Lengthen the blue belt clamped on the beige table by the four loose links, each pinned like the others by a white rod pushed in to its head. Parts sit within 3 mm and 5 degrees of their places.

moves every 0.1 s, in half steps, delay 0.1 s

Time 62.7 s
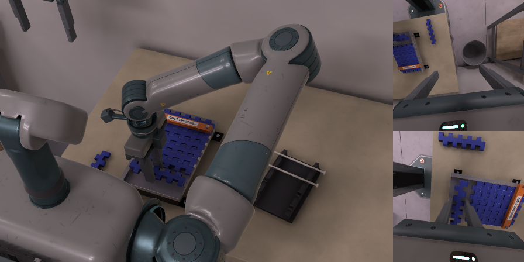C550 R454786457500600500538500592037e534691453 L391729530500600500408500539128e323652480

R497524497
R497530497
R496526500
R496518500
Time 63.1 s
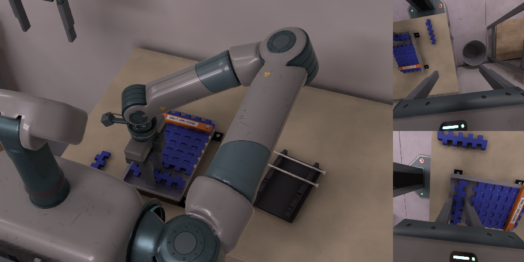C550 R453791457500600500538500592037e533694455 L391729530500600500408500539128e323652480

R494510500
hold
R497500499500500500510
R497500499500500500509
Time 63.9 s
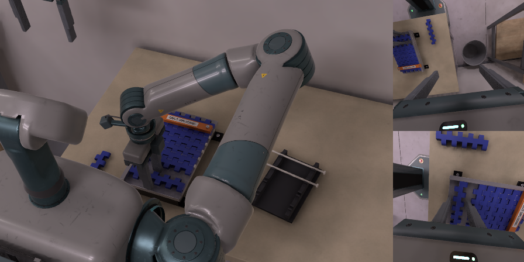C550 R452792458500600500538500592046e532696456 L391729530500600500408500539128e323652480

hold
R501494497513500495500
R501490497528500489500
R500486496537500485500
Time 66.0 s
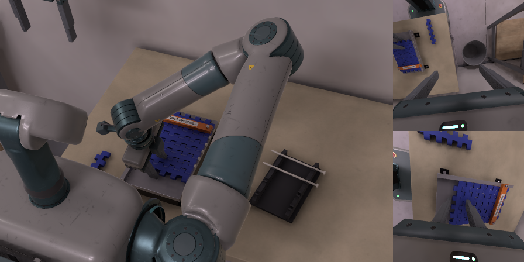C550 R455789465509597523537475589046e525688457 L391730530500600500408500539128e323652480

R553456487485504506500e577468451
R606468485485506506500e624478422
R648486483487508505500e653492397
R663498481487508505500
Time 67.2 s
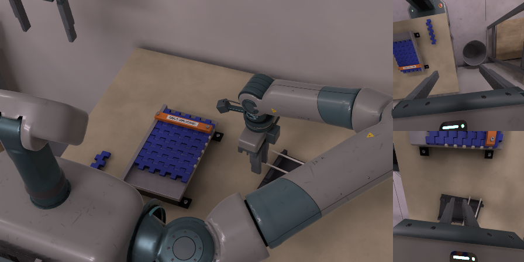C550 R527785457501600503551497586025e582692396 L391729530500600500408500539128e323652480

R622524487494506502500e527528429
R582532490e516526459
R539526495497502499500
R514514498
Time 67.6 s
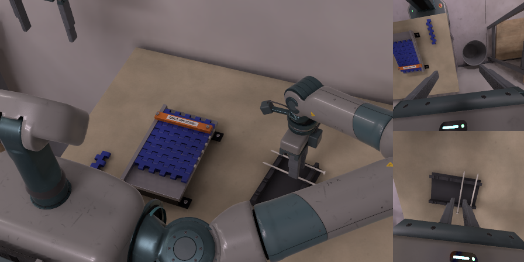C550 R544790455499600500553500585025e586697385 L391729530500600500408500539128e323652480

hold
hold
R499498498
hold
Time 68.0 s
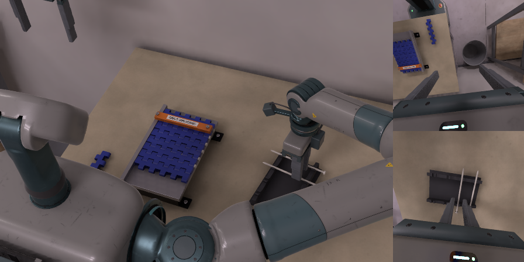C550 R544791455500600500553500585025e586697386 L391729530500600500408500539128e323652480

hold
hold
R497498499
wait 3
R499512498
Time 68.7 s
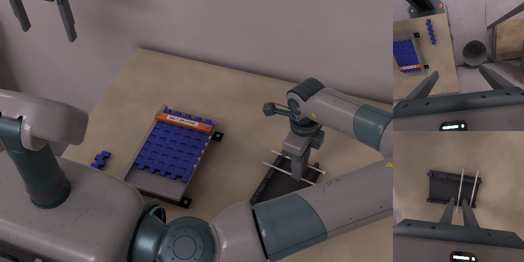C550 R544791456500600500553500585025e586697386 L391729530500600500408500539128e323652480

R499528498
R499536498
R499532498
R499522498
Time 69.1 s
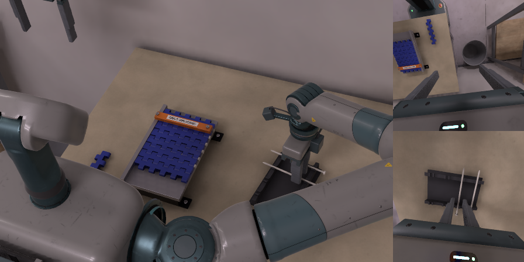C550 R544796456500600499553500585025e586699387 L391729530500600500408500539128e323652480

R499514498
R499506498
hold
R499500498
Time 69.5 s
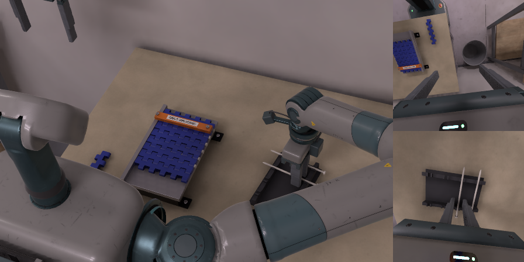C550 R544798456500600500553500585025e586700388 L391729530500600500408500539128e323652480

R499500498502500499476
hold
hold
hold
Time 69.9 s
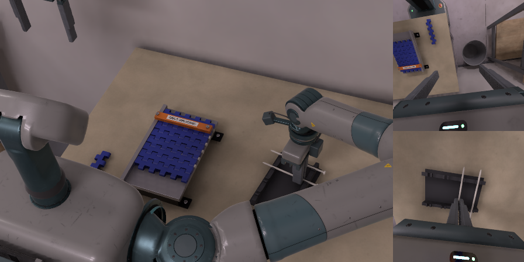C550 R544798456500600500553500585004e586700387 L391729530500600500408500539128e323652480

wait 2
R497478499
R490462496500498500500
R452456487500494500500
R406468476500488500500e485474538
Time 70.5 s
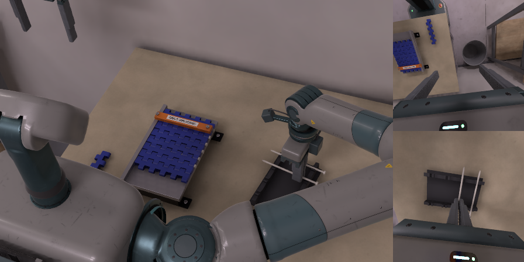C550 R542794455500600501553499585004e586699387 L391729530500600500408500539128e323652480

R368486467498484501500e475476571
R354498464498482501500e466484592
R351504468498482501500e459490605
R357504472501484502500e448494612
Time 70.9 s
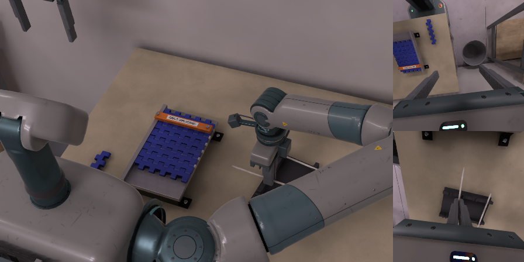C550 R519792450501600500544500590004e581695401 L391729530500600500408500539128e323652480

R381504483501488502500
R414500496
R453500502499496503500
hold
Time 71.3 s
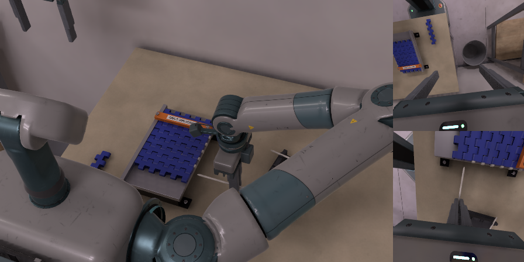C550 R502793449501600500539500592004e573694416 L391729530500600500408500539128e323652480

hold
hold
hold
R496500500
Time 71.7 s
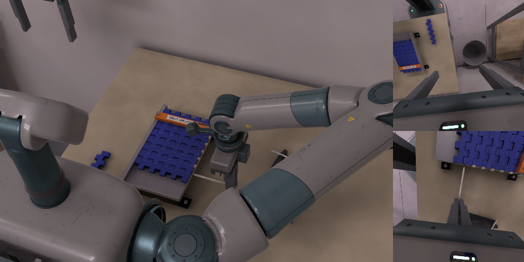C550 R502793449500600500538500592004e573694416 L391729530500600500408500539128e323652480

R491500499
R489498500
R490498502
R490498502
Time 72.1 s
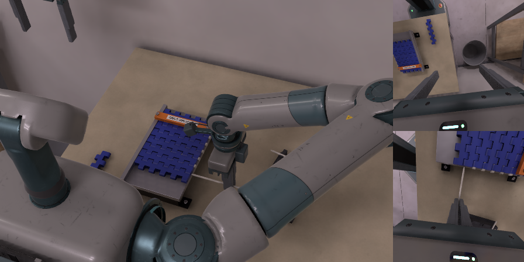C550 R500793449500600500538500592004e572694417 L391729530500600500408500539128e323652480

R490500502
R492498501
hold
hold
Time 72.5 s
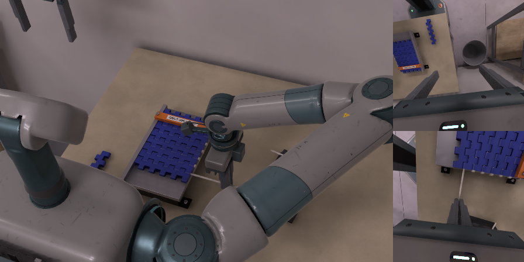C550 R499793450500600500538500592004e571695419 L391729530500600500408500539128e323652480

hold
R492500501
R483500505
R475500508
R471498509
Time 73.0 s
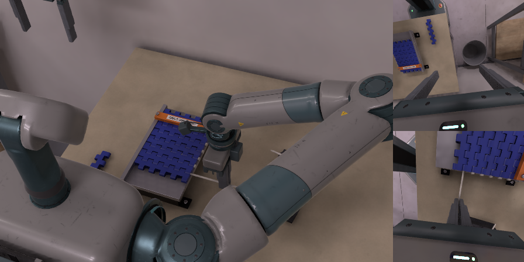C550 R496793451500600500538500592004e570695422 L391729530500600500408500539128e323652480

R466498512e471496535
R458498513e465494542
R450498516
R447498517
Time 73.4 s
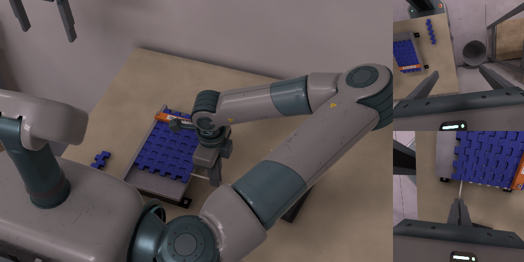C550 R490793454500600500538500592004e564694429 L391729530500600500408500539128e323652480

R447498519
R453500517
R466498512
R483498505502500499520
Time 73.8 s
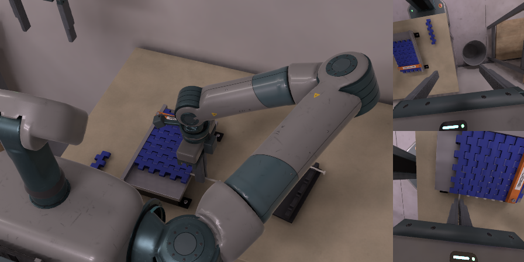C550 R481793457500600500538500592004e557694436 L391729530500600500408500539128e323652480

R494498500
hold
R501500497501500502500
R503498497
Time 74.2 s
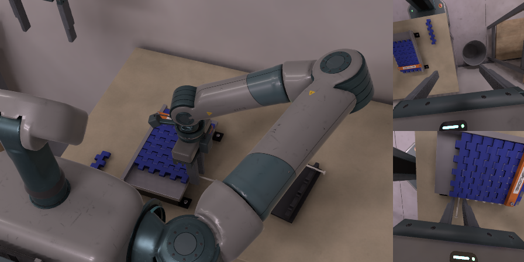C550 R480793457501600500538500592024e556694437 L391729530500600500408500539128e323652480

R518498491
R536496481
R568496470e555494439
R587494460
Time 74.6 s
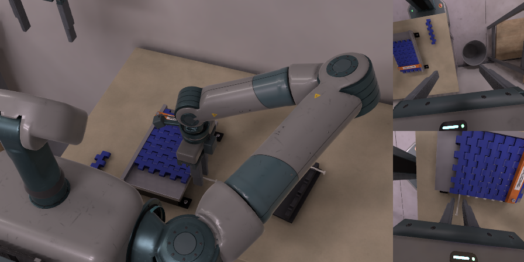C550 R485793455500600500538500592024e561694432 L391730530500600500408500539128e323652480

R586494461
R567496468
R538498482
R517498493
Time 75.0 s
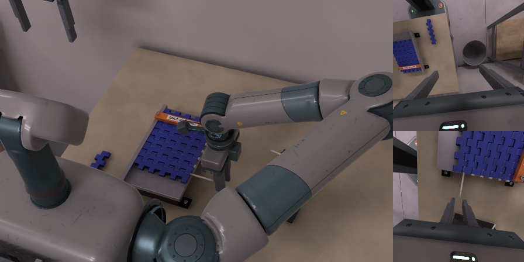C550 R498792450499600501538500592024e571694419 L391729530500600500408500539128e323652480

hold
R499498498499500498476
hold
R501498497500500500500
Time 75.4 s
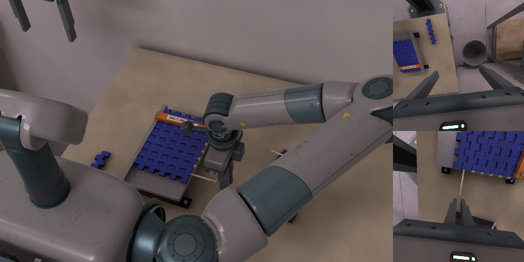C550 R498792450500600500538500592000e571694419 L391729530500600500408500539128e323652480

hold
R499500498
R486500503
R473500509
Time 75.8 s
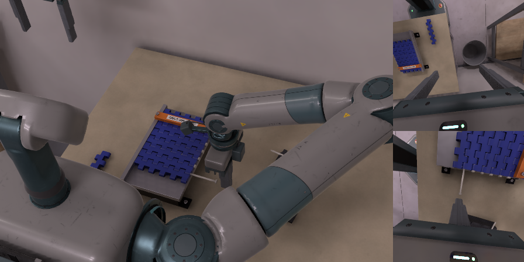C550 R498792450500600500538500592000e571694419 L391729530500600500408500539128e323652480

R457498515e465494547
R447498519
R440498522
R437498521
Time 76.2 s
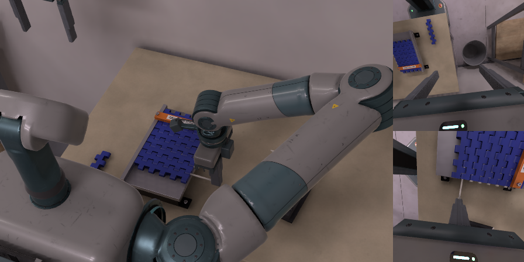C550 R490792453500600500538500592000e565693428 L391729530500600500408500539128e323652480

R441498520
R447498519
R460500514
R475500508
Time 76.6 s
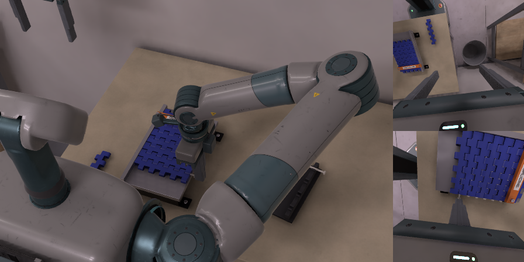C550 R481792457500600500538500592000e557694437 L391729530500600500408500539128e323652480

R488498503
hold
hold
hold
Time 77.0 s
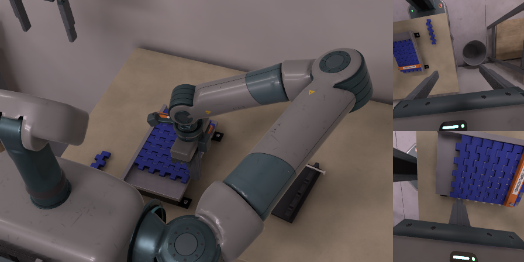C550 R480792457501600500539500592000e556694438 L391729530500600500408500539128e323652480

hold
R512490493e515490483
R523480488501502502540
R509464490501514502540
R471454499500528500540
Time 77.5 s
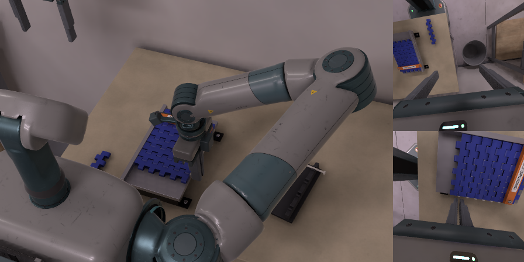C550 R482789456500600500540500591037e558691435 L391729530500600500408500539128e322652480

R417462514500552500521
R374478525500574500500e386478587
R347492532500590500500e359488600
R339498533500596500500e346490595
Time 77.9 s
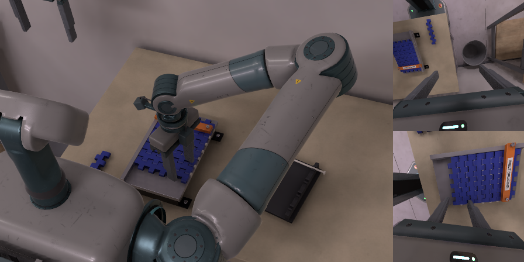C550 R464785460500600500572500570058e542687447 L391729530500600500408500539128e323652480

R335498530500596500500
R337500529503596501500
R339498529503596501500
R340500530503596501500
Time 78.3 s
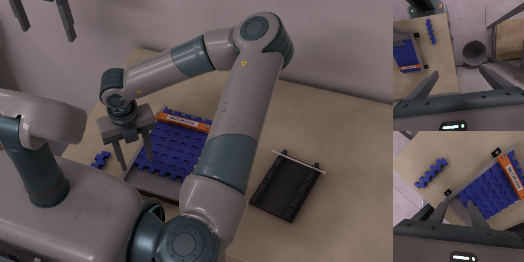C550 R436785467501600500598499519058e514686461 L391729530500600500408500539128e323652480

R346510530501592502500e349510533
R360522529501584502500
R404540519503558501500
R452550509503530501500
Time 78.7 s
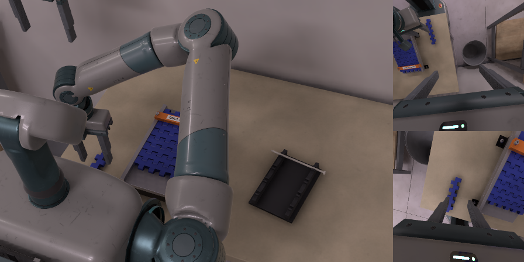C550 R411788472501600499595498470058e489689466 L391730530500600500408500539128e323652480

R488542503
hold
hold
R501498497501500502500
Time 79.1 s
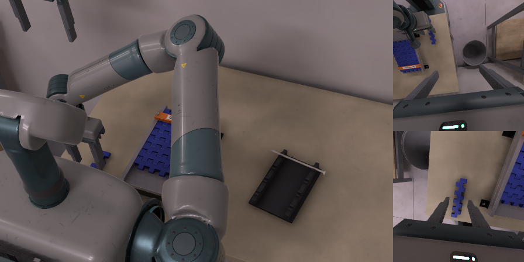C550 R410794472501600500594499466058e487692467 L391729530500600500408500539128e323652480

hold
R501502497
R503518501500502500500
R506536504
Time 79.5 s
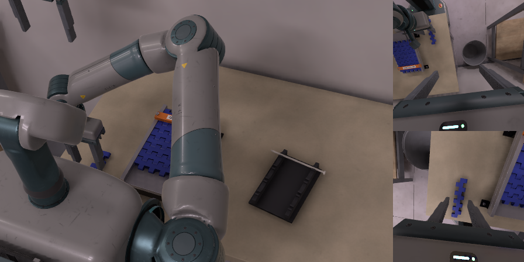C550 R410794473500600500594500466058e487693467 L391729530500600500408500539128e323652480

R504544505
R503542503
R502532499
R501522497
